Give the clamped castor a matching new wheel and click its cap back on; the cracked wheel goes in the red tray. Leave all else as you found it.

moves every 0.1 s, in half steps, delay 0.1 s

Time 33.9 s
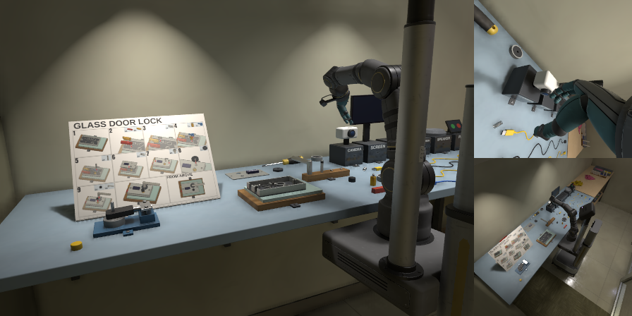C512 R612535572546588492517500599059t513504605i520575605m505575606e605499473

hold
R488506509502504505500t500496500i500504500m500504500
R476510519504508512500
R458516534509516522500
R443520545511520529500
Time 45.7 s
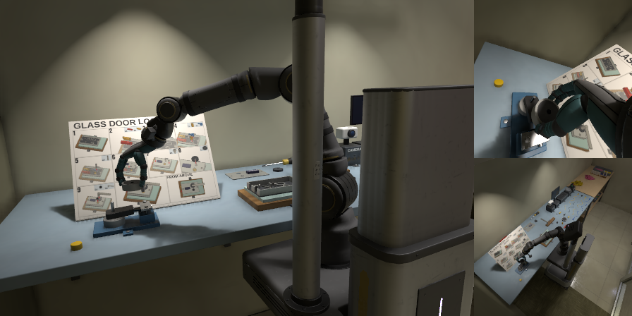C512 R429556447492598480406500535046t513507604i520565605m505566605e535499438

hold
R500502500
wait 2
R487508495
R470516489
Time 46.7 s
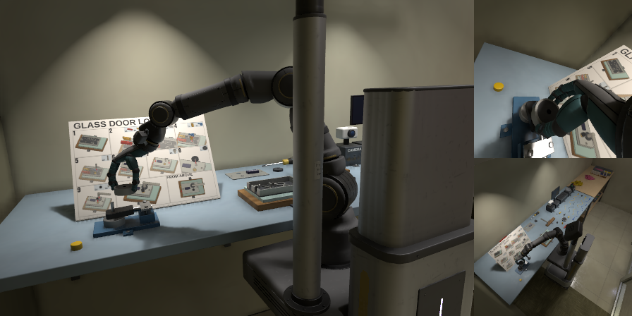C512 R423559444492598480406500535046t513507604i520565605m505566605e529501440

R467516486
R483510494
hold
hold
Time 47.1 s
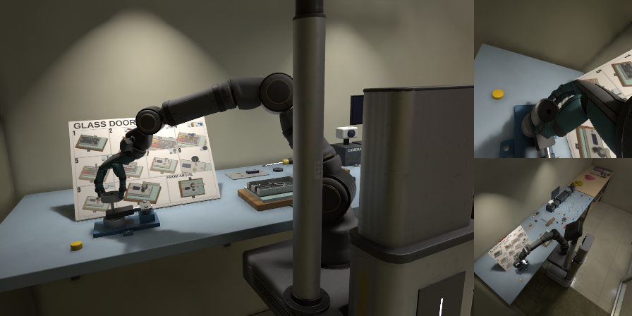C512 R417562441492598480406500535046t513507604i520565605m505566605e523504441

R500502500500498500500
hold
hold
hold
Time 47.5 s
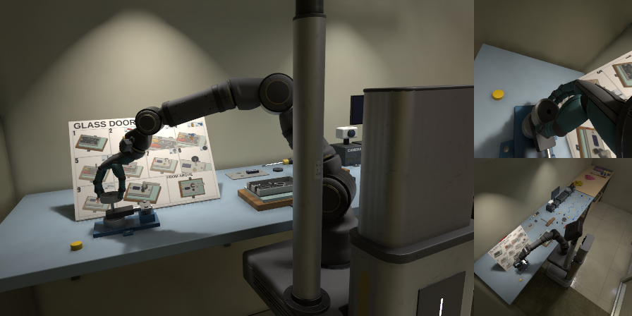C512 R416562441493598480406500534046t513507604i520565605m505566605e523504441

hold
R501506503
R501510503
R501516503
R502518501
R500518500
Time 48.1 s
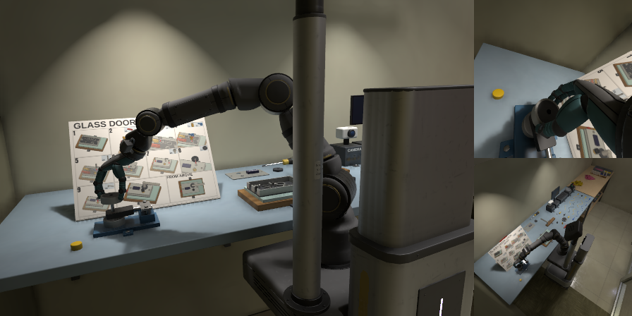C512 R417563441493598480406500534046t513507604i520565605m505566605e523504442

R500518500
R500518500
R500518500t501515499i499495500
R500516500
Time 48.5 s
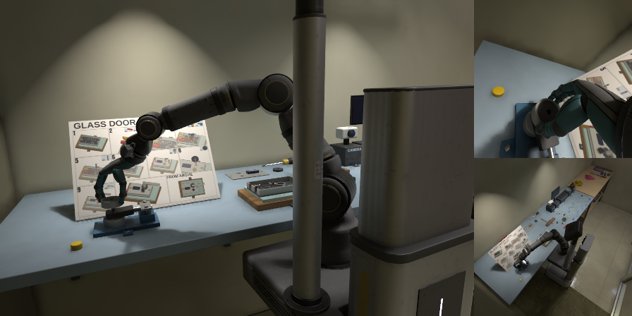C512 R417566441493598480406500534046t513507604i520565605m505566605e522505442

R500516500
R502516501
R502518501
hold
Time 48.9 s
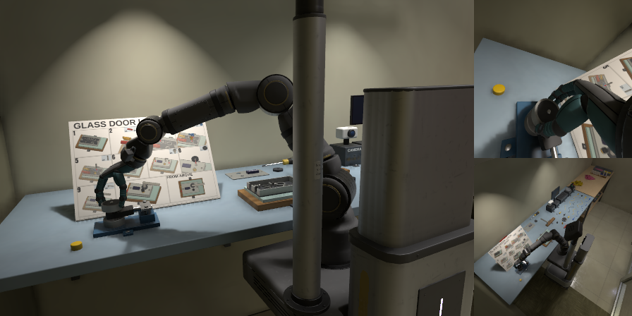C512 R417568441493598480406500534046t513508604i520566605m505566605e522505442

R500510500
hold
hold
hold
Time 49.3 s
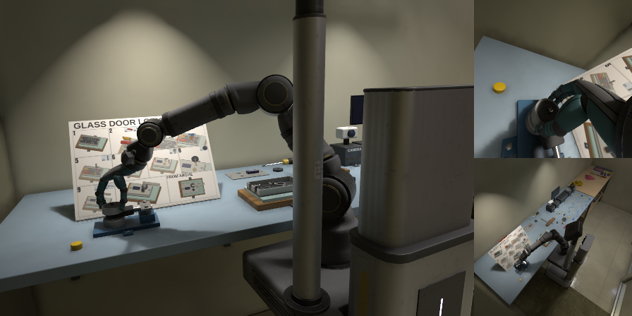C512 R417569441492598480406500534046t513508604i520566605m505566605e522505442

Rt500508500i500497500m500496499
Rt499500500i500499500m500499500
Rt500499500i500501500m500501500
Rt500499500i500502500m500502500
Rt500498500i500503500m500502500
Rt500498500i500503500m500503500
Rt500495500i500508500m500507500
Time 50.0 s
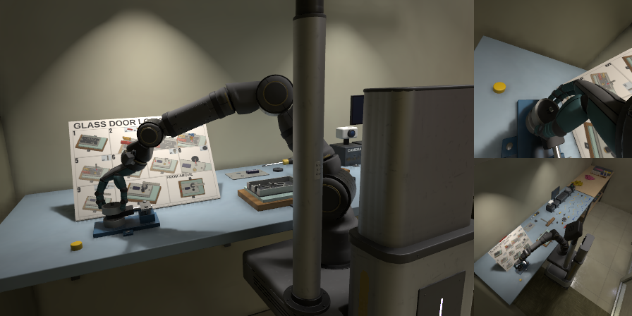C512 R417569441493598480406500534051t513505605i520568606m506568605e522505442

Rt500497500m500507500
Rt500499500
hold
Rt500501500
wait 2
R500480500t500505500i500496500m500496501
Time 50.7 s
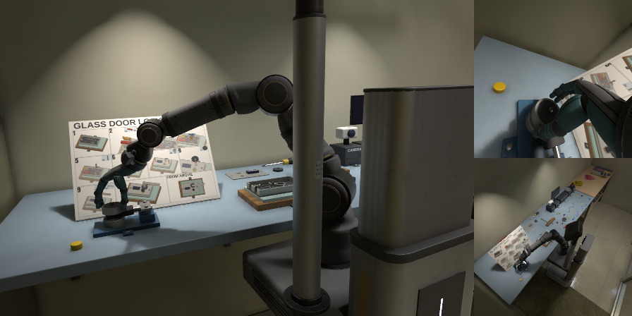C512 R417569441493598480406500534061t513502605i520576606m506575605e522505442

R496458492
R483444464508498496500
R468448429517494493500t500504500m500498500
R453466396524490492500t500501500i500499500
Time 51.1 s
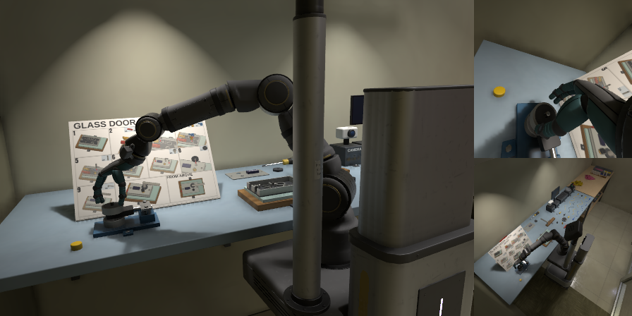C512 R416564440493598481406500534053t513507605i520572606m506572606e522505441

R444488378529488491500
R448526385526490492500
R458558406521492495500
R474574442
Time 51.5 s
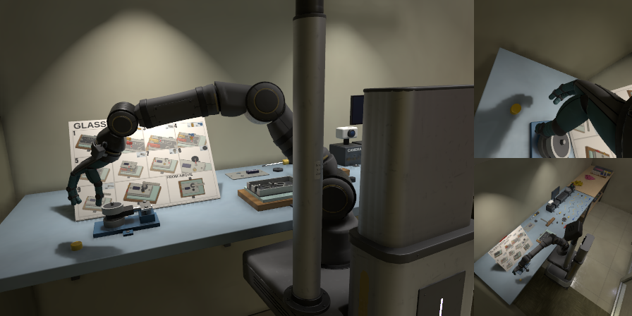C512 R408561423499600494404500529051t513508605i520571606m505571606e512510434

R488572470
R495550490
R499528497
hold
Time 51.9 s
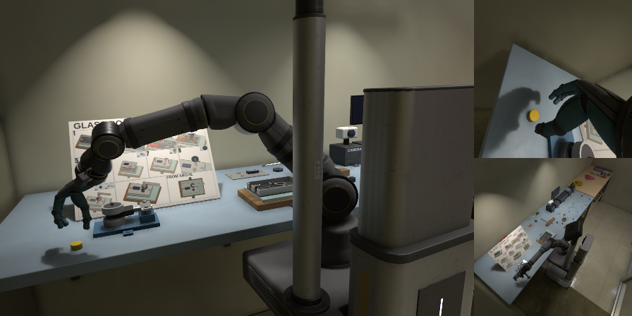C512 R405571416500600500404500527051t513508605i520571606m505571606e507514429

hold
hold
hold
R501516498t500502500i500498500m500497500
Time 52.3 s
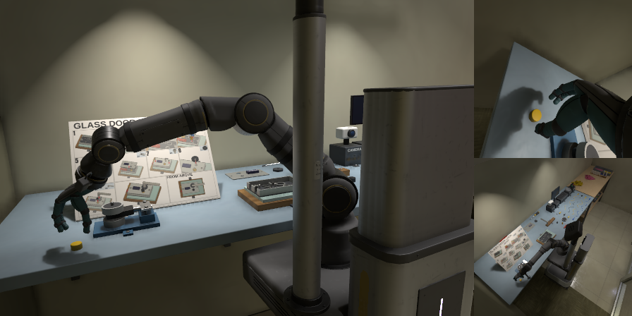C512 R405573416500600500404500527051t513508605i520571606m505571606e507515429

R501528496501498498500t500505500i500496500m500495500
R502542494i500496500m500495500
R499544496t500504500i500496500m500495500
R501540498t500504500i500495500m500494500
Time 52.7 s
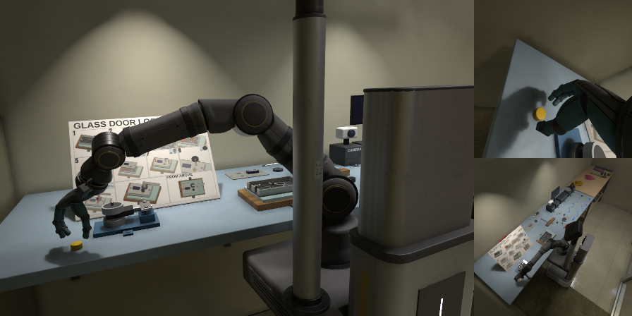C512 R405577416500600500403500526043t513512605i520567606m505566606e506515429

R501532498t500504500i500495500m500494500
R500520500t499504500i500494500m500494500
Rt499504500i500494500m500494500
Rt500504500i500494500m500494500
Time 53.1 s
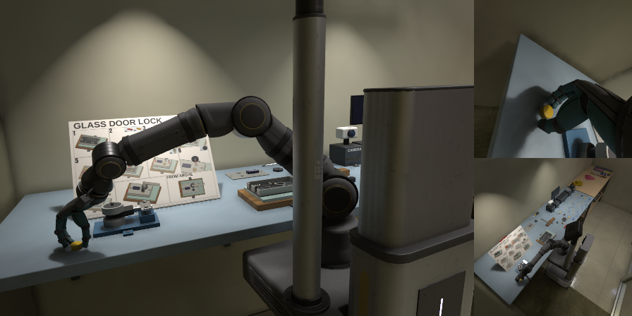C512 R405581415501600500403501526030t513517605i520560606m505558606e505516429

Rt500505500i500494500m500494500
Rt500505500i500494500m500494500
Rt500505500i500494500m500494500
Rt500500499i500493500m500499500
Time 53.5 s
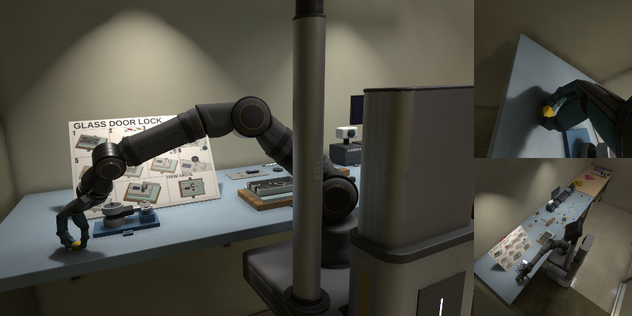C512 R405581415501600500403501526020t513520605i520554606m505552606e505516429

Rt500502500i500497500m500497499
Rt500509498i499497498m500495497
Rt501515497i499496498m500493497
hold
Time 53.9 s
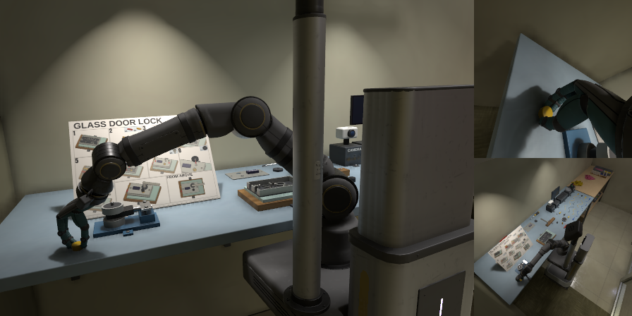C512 R405581415501600500403501526018t513521605i520551605m506551605e505516429

hold
R502484501i499495498
R502462501t501512497
R501430503
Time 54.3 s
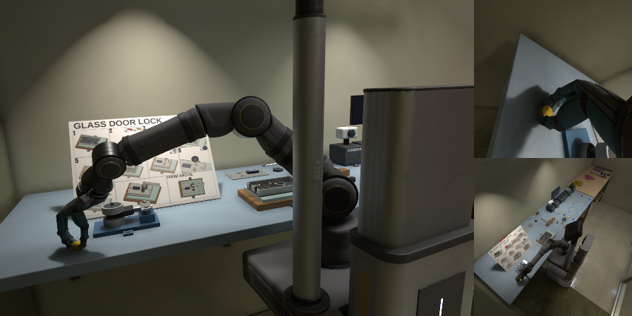C512 R405580415501600500403501526017t513521605i521551605m506551606e505516429

R502408505
R511398523
R523404549
R535430579
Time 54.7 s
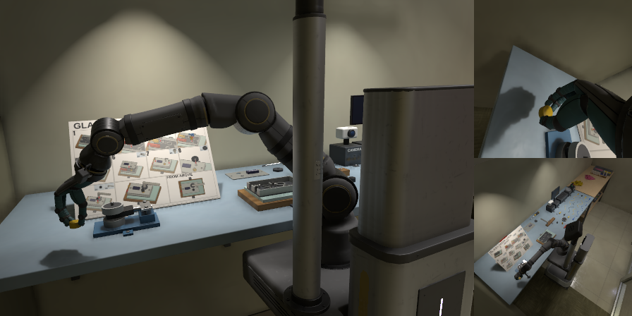C512 R406566417500600500403500526017t513521605i521551605m506551606e507514429

R545460599
R550486610501502503500
R548502607
R538514584
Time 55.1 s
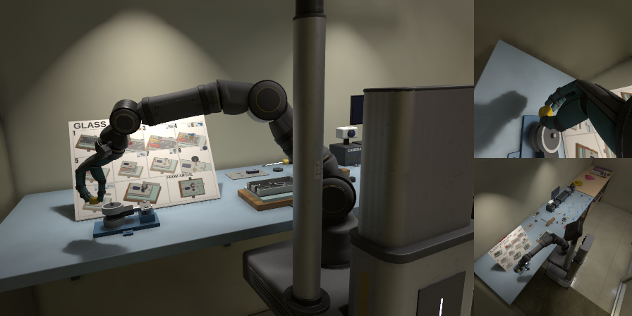C512 R412559432500600500404500526017t513521605i521551605m506551606e515508435

R526522558
R514520531
hold
hold
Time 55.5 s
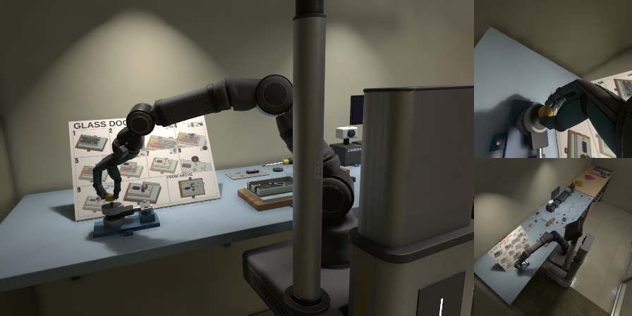C512 R416562441499600500404499527017t513521605i521551605m506551606e521505438

hold
R501502503
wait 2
R500506500
R500512500
R499516502
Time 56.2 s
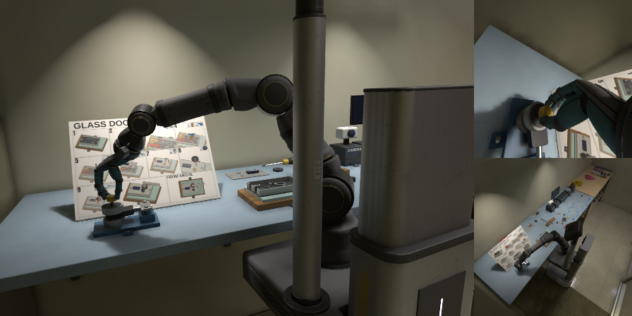C512 R417562441499600500404499527017t513521605i521551605m506551606e521505438

R501516503
R502514501
R502512501t502512497
hold
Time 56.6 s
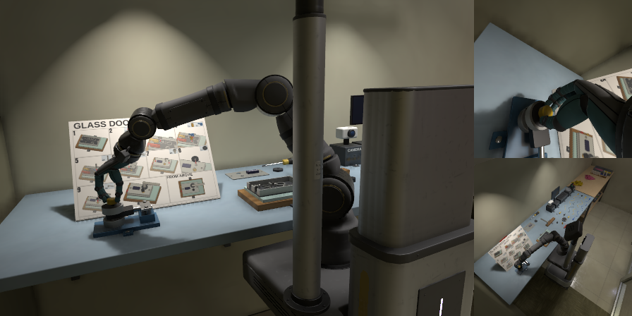C512 R417564442499600500404499527017t513521605i521551605m506551606e520505438

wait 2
Rt500506499i499497500m499497499
Rt499500500i500499500m500499500
Rt500499500i500501500m500501500
Rt500498500i500502500m500502500
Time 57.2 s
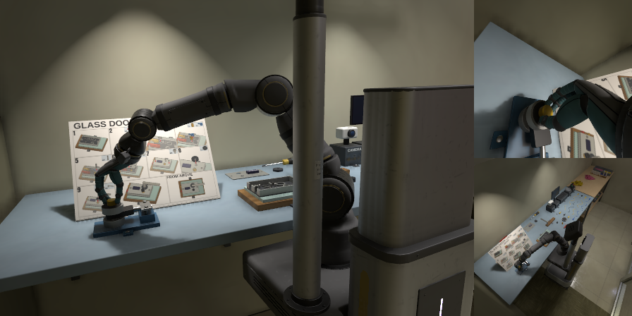C512 R417565441499600500404499527020t514520605i521553606m506552606e520505438

Rt500498500i500502500m500502500
Rt500497500i500503500m500503500
Rt500497500i500506500m500507500
Rt500499500
Rt499501500i499503500m500504500
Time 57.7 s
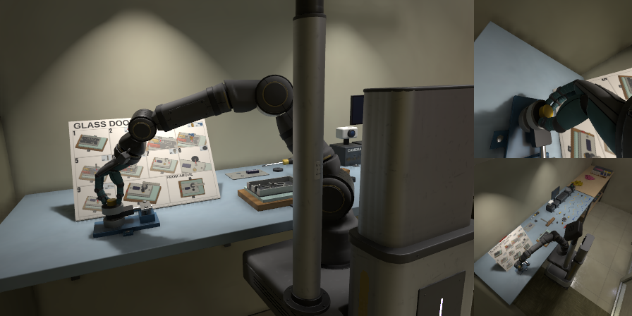C512 R417565441499600500404499527026t513517605i521557606m506556606e520505438

Rm500501499
R500496500
R500488500t500501500
R500482500
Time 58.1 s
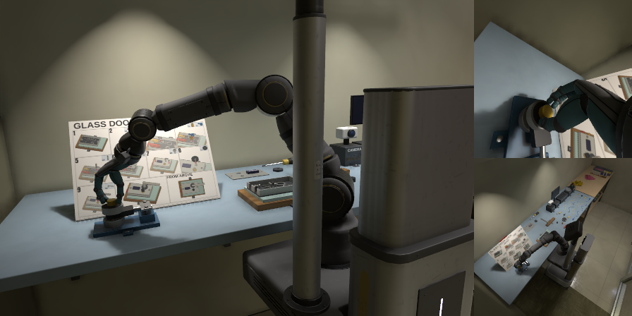C512 R417565441499600500404499527029t513518605i520560606m506560605e520505438

R503482499
R504488499
hold
hold
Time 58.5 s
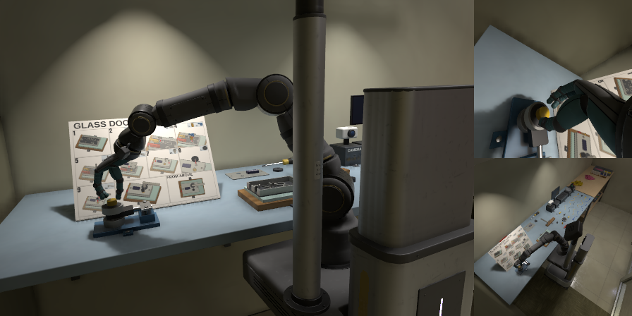C512 R417562441499600500404499527028t513519605i520560606m506560605e521505438

hold
R500502500t500504499i500496499m500497500
Rt500506499i500493499m500495500
Rt500505500i500494500
Rt500504500i500496500m500495500
Rt500503500i500496500m500495500
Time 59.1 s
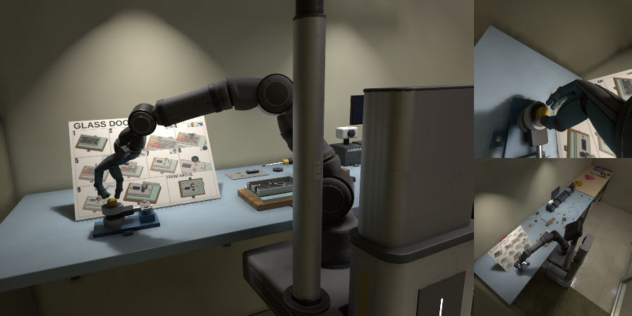C512 R417562441499600500404499527019t513523604i520554605m506555605e521505438

Rt500504500i500495500m500495500
Rt500504500i500495500m500495500
Rt500504500i500495500m500495500
Rt500504500i500495500m500495500
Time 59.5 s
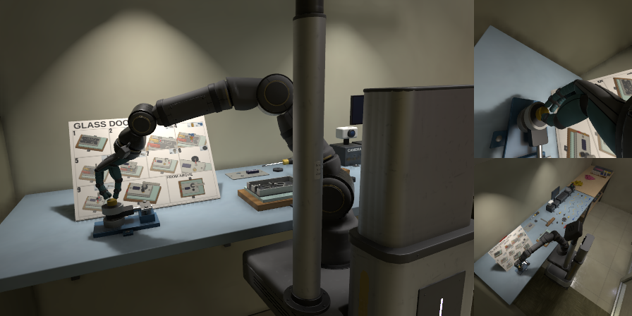C512 R417562441499600500404499527009t513527604i520549605m506550605e521505438

Rt500504500i500495500m500495500
Rt500504500i500496500m500495500
Rt500504500
Rt500504500
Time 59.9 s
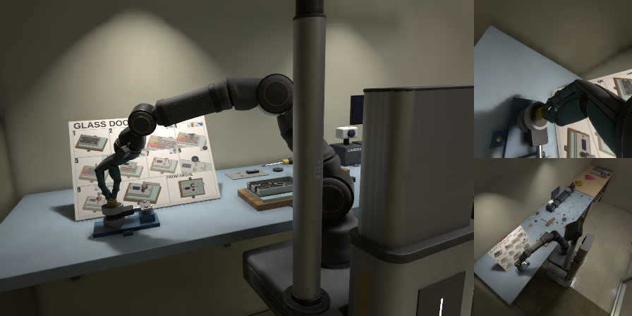C512 R417562441499600500404499527000t513532604i520543606m506543605e521505438

R500506500t500502499i499498499m499498499
R500512500t500507497i499496498m499496498
R500516500
R501518503t500504499i500498499m500498499
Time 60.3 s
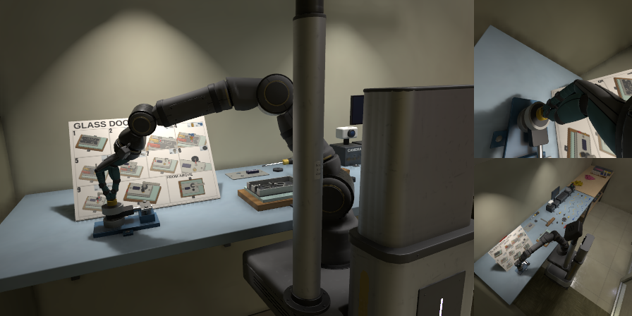C512 R417562441499600500404499527000t513534604i520542605m505541605e521505438

R501522503t501509497i499496499m500496498
R499526502t501514495i498493498m499494497
R499530502499500497500t501515494m499493496
R499536502
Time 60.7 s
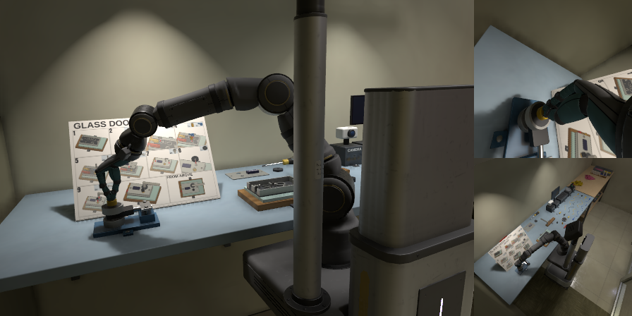C512 R417563441498600500404498527000t513535604i520540605m505539604e521505438

R499538502
R499542502
R497504501500500500500
R497504501501500498500
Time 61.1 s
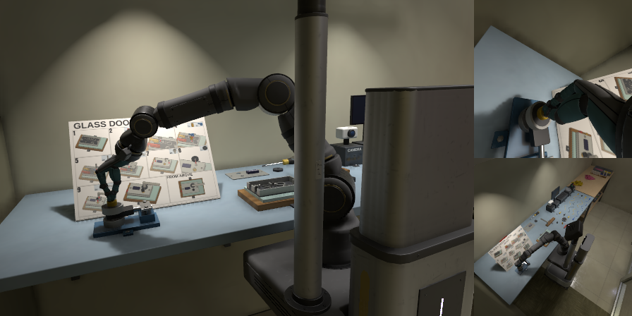C512 R417563441498600500404498527000t513536604i520540605m505539604e521505438

hold
hold
hold
hold
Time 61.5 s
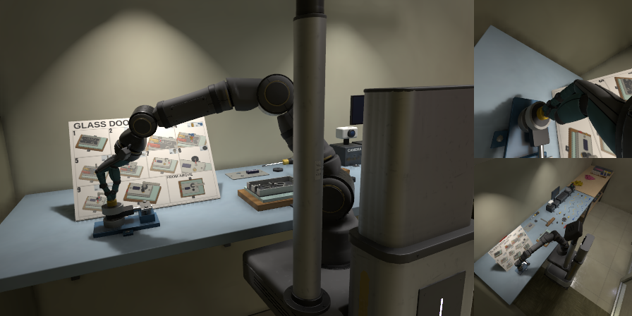C512 R417563441499600500404499527000t513536604i520540605m505539604e521505438

R501484503501500498500m499496498
R504458501t501504498i500503500m500504500
R518424496t500486501i501518502m501518502
R539402491t500472501i501528501m501526502
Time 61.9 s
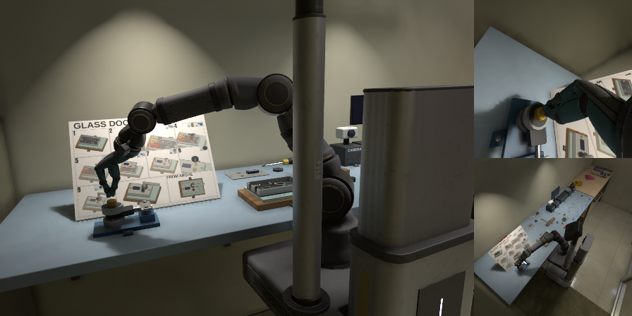C512 R417559441500600501404500527000t513536603i520542605m505542604e521505438

R566398483i500525499m501526501
R583406477499500497500t500483500i499516498
R580428478i499507499
R566448482
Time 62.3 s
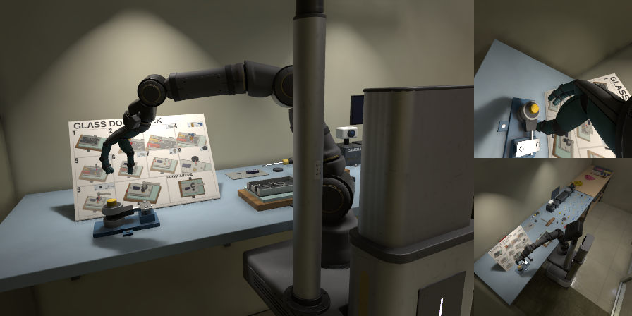C512 R427544439500600500404500527047t513510605i520569605m506569606e530500435

R542470490
hold
hold
hold
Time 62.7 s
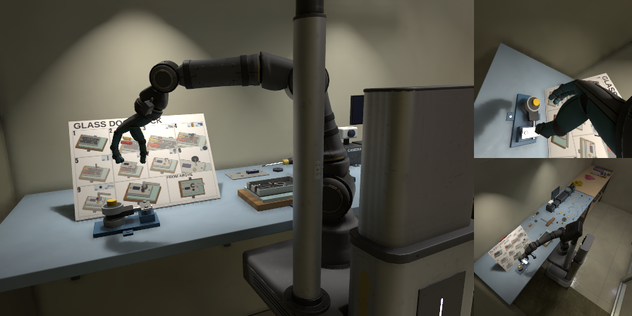C512 R434538437500600500404500527050t513508604i520570605m506571605e538498432

hold
R500502500
hold
hold
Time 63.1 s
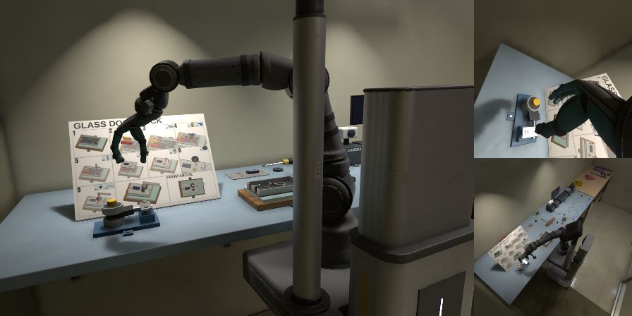C512 R434538437501600500404501527050t513508604i520570605m506571605e538498432

hold
hold
hold
hold
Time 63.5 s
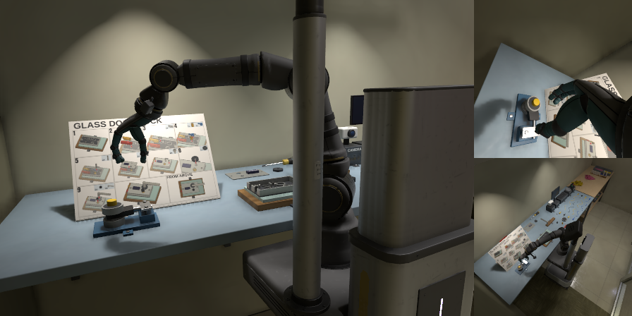C512 R434538437501600500404501527050t513508604i520570605m506571605e538498432

done
